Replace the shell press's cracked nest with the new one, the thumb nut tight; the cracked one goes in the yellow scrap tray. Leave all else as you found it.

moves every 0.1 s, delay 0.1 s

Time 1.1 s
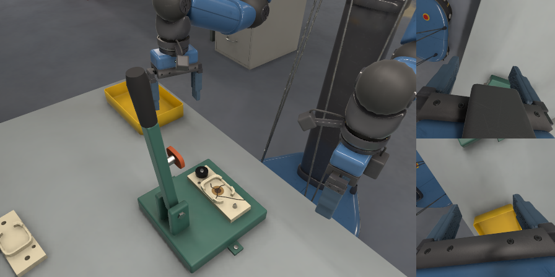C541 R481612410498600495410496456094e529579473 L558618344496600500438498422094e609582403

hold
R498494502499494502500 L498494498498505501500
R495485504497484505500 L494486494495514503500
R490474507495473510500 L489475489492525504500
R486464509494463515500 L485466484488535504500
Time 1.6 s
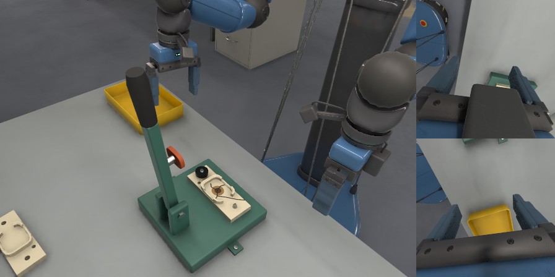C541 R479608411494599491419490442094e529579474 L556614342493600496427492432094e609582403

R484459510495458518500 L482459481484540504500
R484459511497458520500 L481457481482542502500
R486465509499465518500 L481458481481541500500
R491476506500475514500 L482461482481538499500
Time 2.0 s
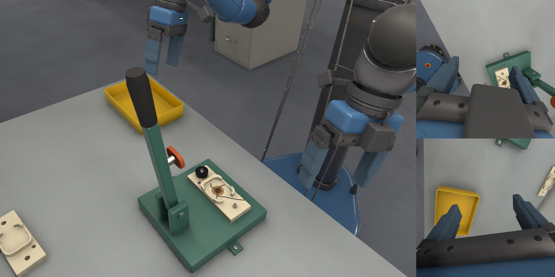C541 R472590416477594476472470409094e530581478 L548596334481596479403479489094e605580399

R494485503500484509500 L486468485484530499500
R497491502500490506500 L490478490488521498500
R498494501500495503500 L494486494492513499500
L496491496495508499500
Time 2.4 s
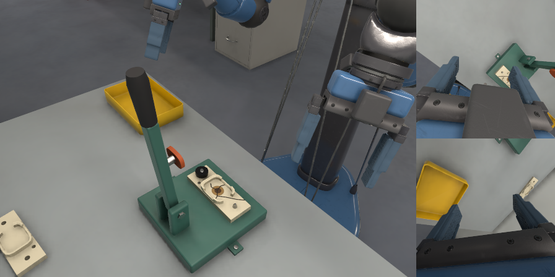C541 R470584417471591470497468405094e530581480 L543584328472591468407483533094e602577395

L498495498497504499500
hold
hold
hold
R501503500 L501503500
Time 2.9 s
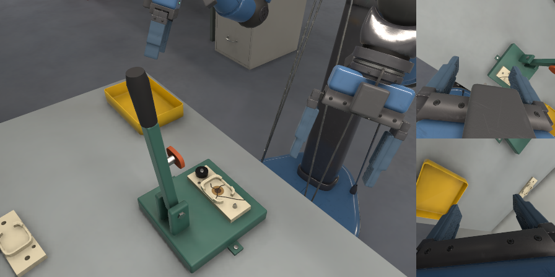C541 R470584417471591470498468405094e530581480 L542582327471590466409485538094e601577395

R501510500e501509500 L501509500e501509500
R500516500e500517499 L500516500e500517499
R500517500e499520498 L500518500e499520499
R499512500e499514499 L500513500e500515499
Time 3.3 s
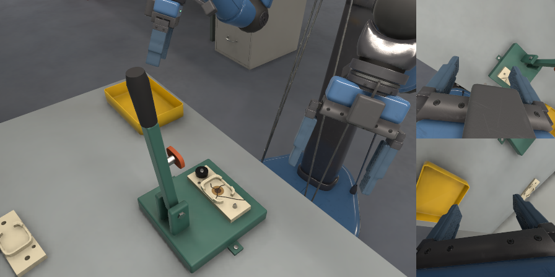C541 R470589417471591470498468405094e530585480 L542587327471590467409485538094e601581395

L500505500
hold
R501500501
hold
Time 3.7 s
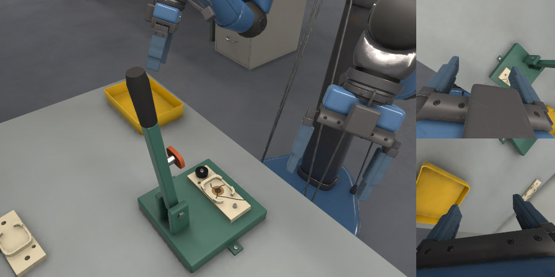C541 R470591417471591470498468405094e530589479 L542589327471590467409485538094e601584395

hold
R504505493500504498460
R509511485501510494460
R515516476501516491460
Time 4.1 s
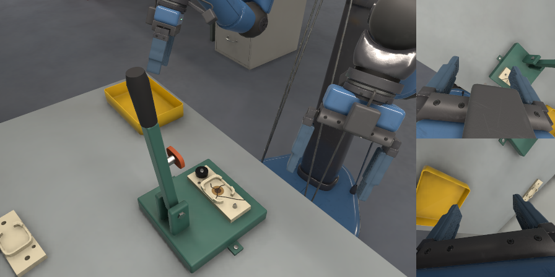C541 R471593415472592471493468406094e530589479 L542589327471590466409485538094e601584395

R519521470501520489500
R520523466501522488500
R521524465501523488460
R521524465502524489500
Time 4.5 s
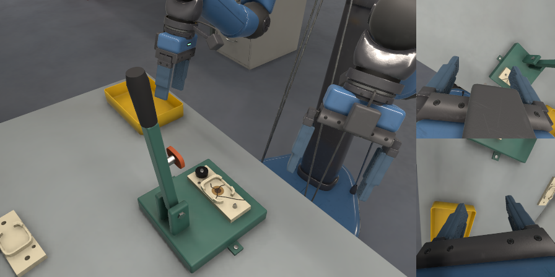C541 R479603402481596481459474412063e530586472 L542590327472590466409485538094e601584395

R521523465502525490500
R522523465503525490500
R522523466504524490500
R520522468504523492500
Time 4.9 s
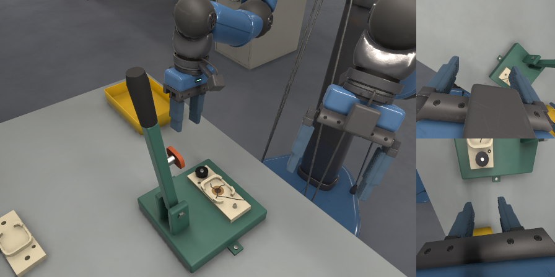C541 R488614387491599491427487433044e530581461 L542589327472590466409485538094e601584395

R518520471504521493500
R514515477503517495500
R510510484502512497500
R506506491501507498500
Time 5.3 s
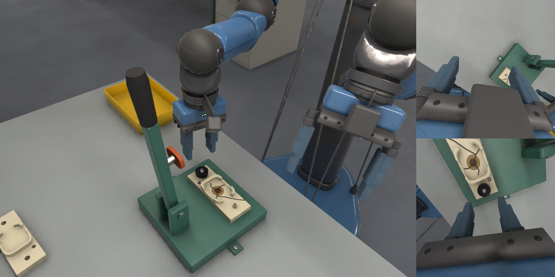C541 R495622375498600499410498457044e529573449 L542590327472590467409485538094e601584395

R504503495500504499500
hold
hold
R500500500500500500500
hold
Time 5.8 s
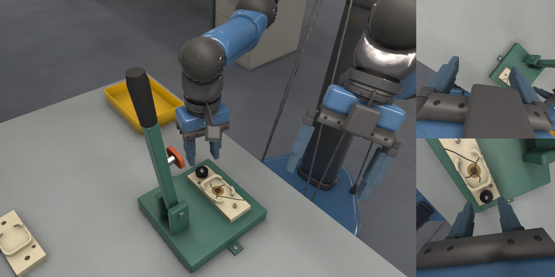C541 R497623373500600500408500462044e529570446 L542590327471590467409485538094e601584395

hold
R499506500500502500500
R499513500500504500500
R499516501500505499500
R499516501500505499500
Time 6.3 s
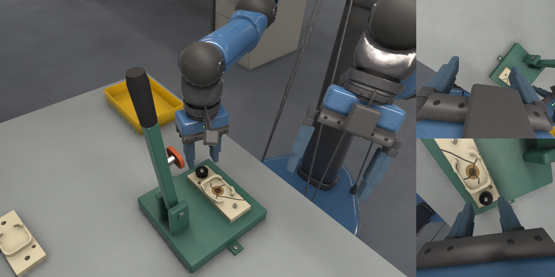C541 R497626373500600500407500464044e529570446 L542590327471590467409485538094e601584395

R499514501500505500500
R500512500500504500500
R500508500500503500500
R500505500
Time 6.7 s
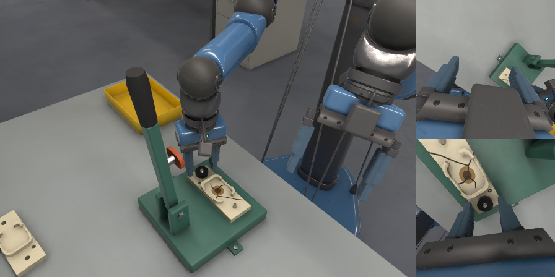C541 R496632373501600500404501471044e528570446 L542590327471590467409485538094e601584395

hold
hold
hold
hold
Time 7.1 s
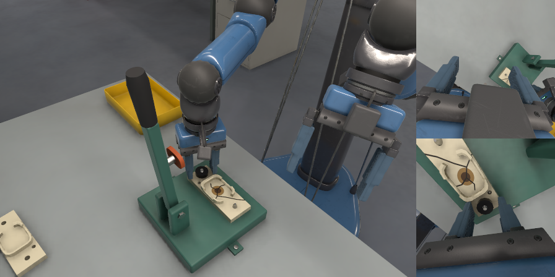C541 R496634373500600500404501472044e528570446 L542590327471590467409485538094e601584395

R500500501500501500460
R500500501500501500460
R500499500500500500460
hold
R501500500
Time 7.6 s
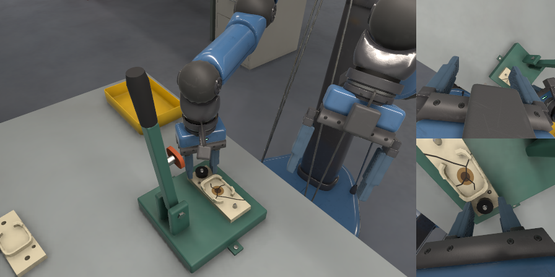C541 R496634373500600500404501473044e528570446 L542590327471590467409485538094e601584395

R500500500500500500471
R500500500500496500500
R500500500500479500500
R500500500500460500500
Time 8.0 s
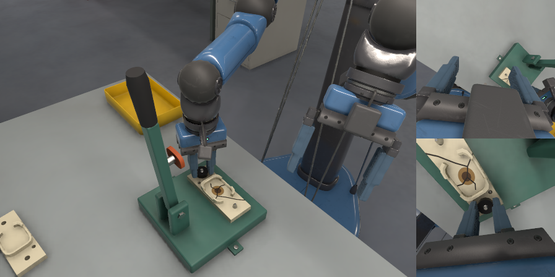C541 R496634373501600500404501471027e528570446 L542589327471590467409485538094e601584395

R500500500499451500500
R500500500499449500500
R500500500500449500500
R500500500500449500500
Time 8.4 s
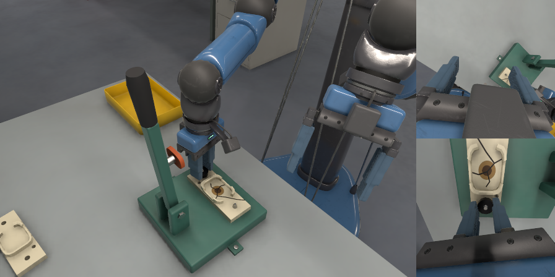C541 R496633373501600500444500417027e528570446 L542590327471590467409485538094e601584395

R500500500499449500500
R500500500499448500500
R500500500499448500500
R500500500499449500500
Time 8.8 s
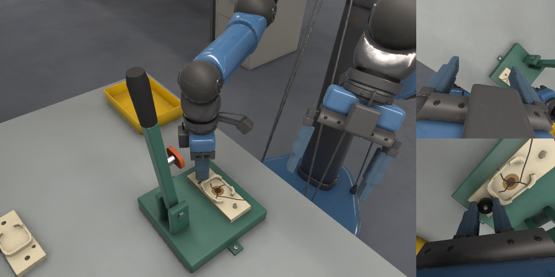C541 R496633373500600500517500402027e528570446 L542590327471590467409485538094e601584395

R500500500499449500500
R500500500500449500500
R500500500500449500500
R500500500500449500500
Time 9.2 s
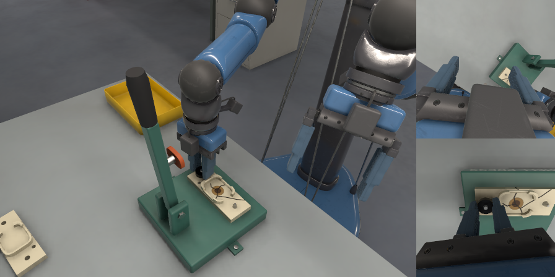C541 R496633373500600500581500442027e528570446 L542590327471590467409485538094e601584395

R500500500500449500500
R500500500500449500500
R500500500500449499500
R500500500500449499500
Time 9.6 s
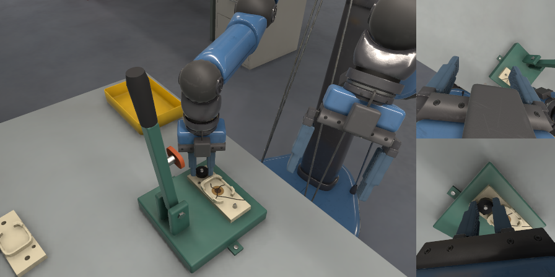C541 R496633373500600500599500515027e528570446 L542590327471590467409485538094e601584395

R500500500500449500500
R500500500500449500500
R500500500500449500500
R500500500500449500500
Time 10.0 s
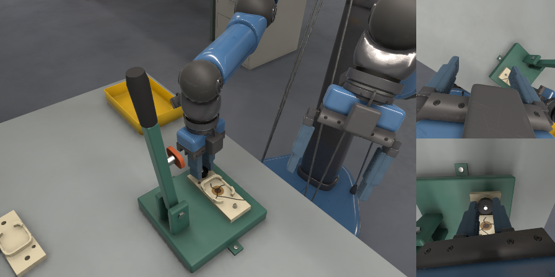C541 R496633373500600500561500580027e528570446 L542590327471590467409485538094e601584395

R500500500500449499500
R500500500500449499500
R500500500500449500500
R500500500500449500500
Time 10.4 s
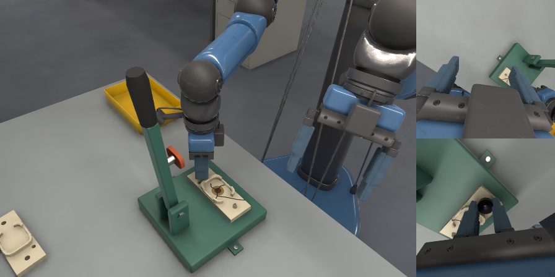C541 R496633373500600500488500599027e528570446 L542589327471590467409485538094e601584395

R500500500499448500500
R500500500499452500500
R500500500500471500500
R500500500500490500500
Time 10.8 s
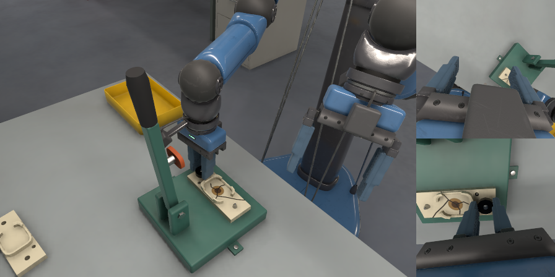C541 R496633373500600500423500564027e528570446 L542590327471590467409485538094e601584395

hold
hold
R500500500500500500510
hold
hold
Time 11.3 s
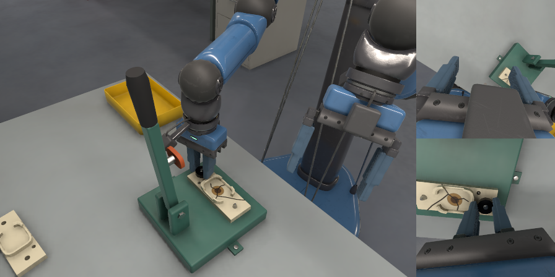C541 R496633373500600500418500557027e528570446 L542590327471590467409485538094e601584395

hold
R500500500500503500500
R500500501500522500500
R501499501500542500500
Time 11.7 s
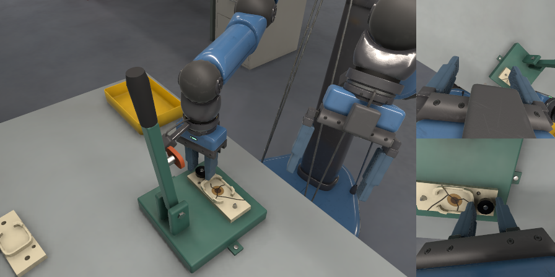C541 R496633373500600500419500558037e528570446 L542590327471590467409485538094e601584395

R501499500500550500500
R500500500500551500500
R500500500500552500500
R500500500500552500500
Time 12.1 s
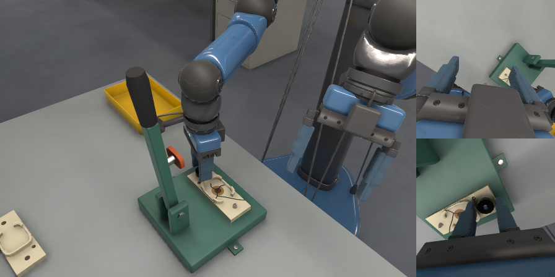C541 R496633373500600500484500599037e528570446 L542590327471590467409485538094e601584395

R500500500500552500500
R500500500500552500500
R500499500500552500500
R500499501500551500500
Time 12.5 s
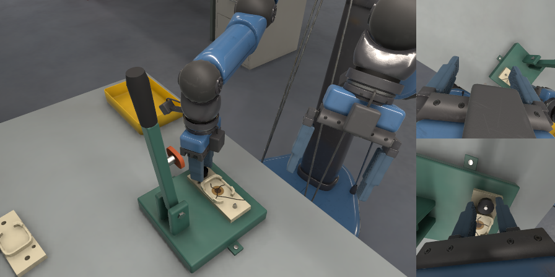C541 R496634373500600500551500586037e528570446 L542590327471590467409485538094e601584395

R500500501500552500500
R500500500500552500500
R500500500500552500500
R501500500500552500500
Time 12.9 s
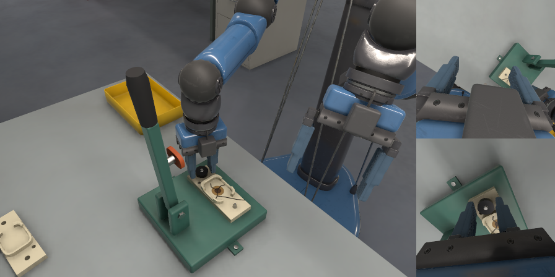C541 R496634373500600500597500525037e528570446 L542590327471590467409485538094e601584395

R501500500500552500500
R500499500500551499500
R500499500500551499500
R500500500500552500500
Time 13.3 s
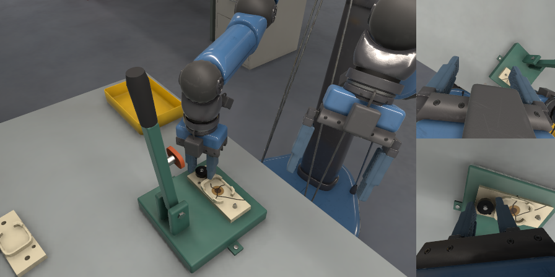C541 R496634373500600500586500449037e528570446 L542590327471590467409485538094e601584395

R500500500501552500500
R500500501500552500500
R500499501500552500500
R500500501500552500500
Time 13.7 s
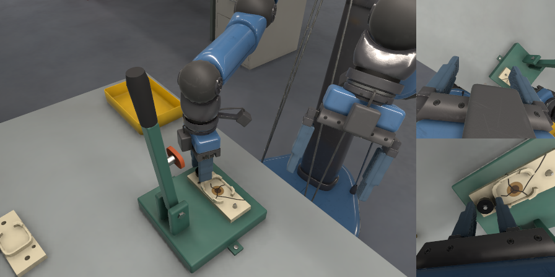C541 R496633373500600500525500403037e528570446 L542590327471590467409485538094e601584395

R500499499500552500500
R500500500500552500500
R500500500500552500500
R500500500500552500500
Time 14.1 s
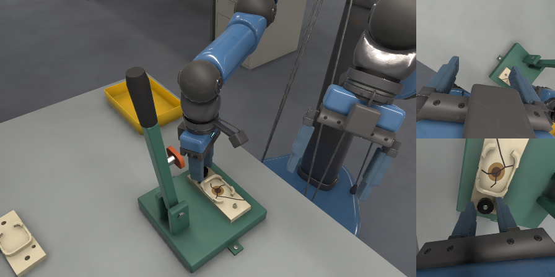C541 R496633373500600500449500414037e528570446 L542590327471590467409485538094e601584395

R501500500500552500500
R501500500500548500500
R500500501500530500500
hold
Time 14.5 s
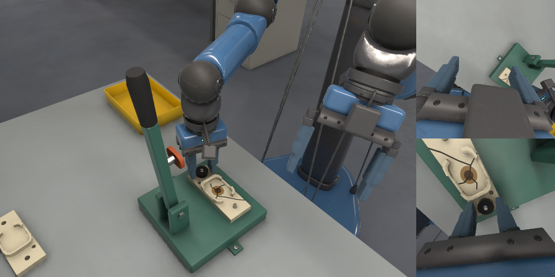C541 R496634373500600500402500478037e528570446 L542590327471590467409485538094e601584395

hold
hold
R500499500500500500463
hold
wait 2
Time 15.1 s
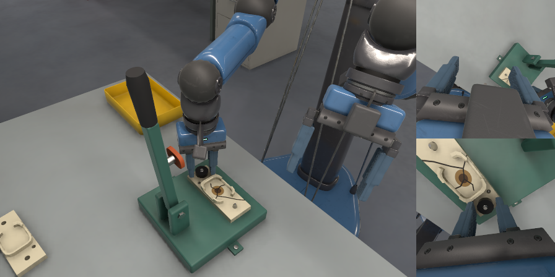C541 R496634373500600500402500482037e528570446 L542590327471590467409485538094e601584395

hold
R500500500
hold
hold
R500500500500488500500
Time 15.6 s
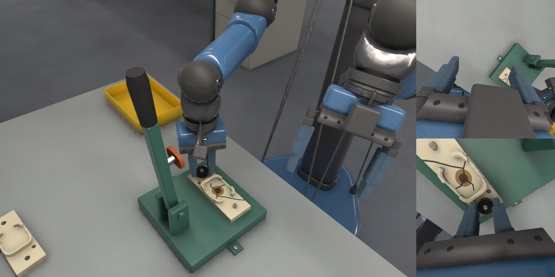C541 R496634373500600500402500482027e528570446 L542590327471590467409485538094e601584395

R500500500500467500500
R500500500500453500500
R500500500500449500500
R500500500500448500500
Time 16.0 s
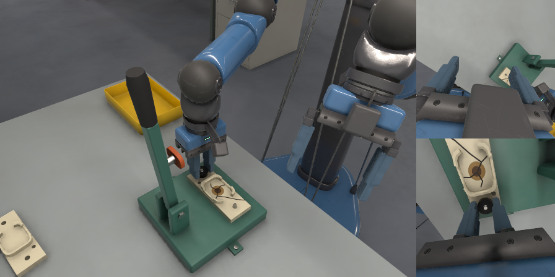C541 R496634373500600500423500436027e528570446 L542590327471590467409485538094e601584395

R500500500500448500500
R500500500500448500500
R501500500500448500500
R501500500500448500500
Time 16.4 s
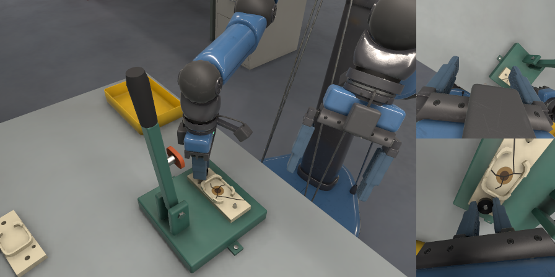C541 R496634373500600500491500400027e528570446 L542590327471590467409485538094e601584395

R501500500499448500500
R500500500499448500500
R500500500500448500500
R500500500500448499500
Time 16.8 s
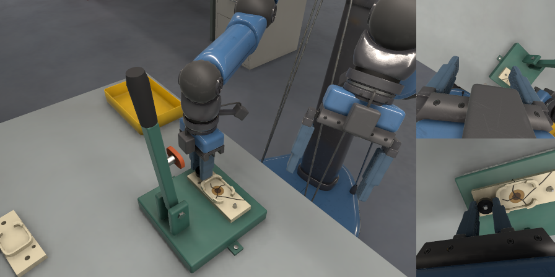C541 R496633373500600500564500423027e528570446 L542590327471590467409485538094e601584395

R500500500500448499500
R500500501500448500500
R500500501500448500500
R500500501500448500500
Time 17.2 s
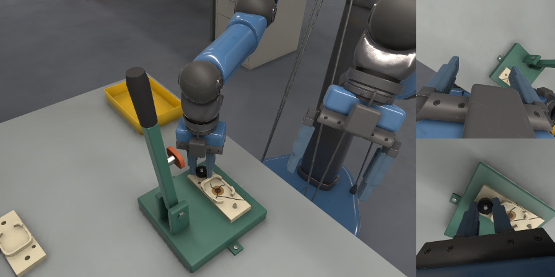C541 R496633373500600500600500491027e528570446 L542590327471590467409485538094e601584395

R500500501500448500500
R500500500500448499500
R500500500500448499500
R500500500500448500500
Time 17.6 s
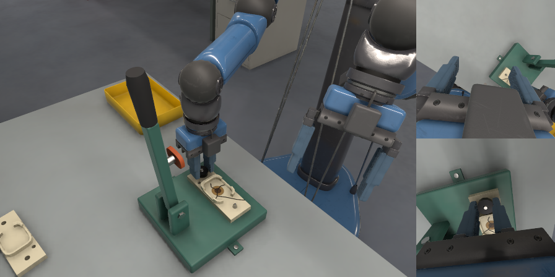C541 R496633373500600500576500565027e528570446 L542589327471590467409485538094e601584395

R500500501500448500500
R500500500500448500500
R500500500500448500500
R500500500500448500500
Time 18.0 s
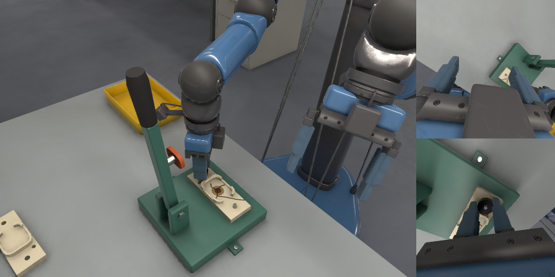C541 R496633373500600500509500600027e528570446 L542590327471590467409485538094e601584395

R500500500500448500500
R500500500500448499500
R500500500500448499500
R500500500499460500500
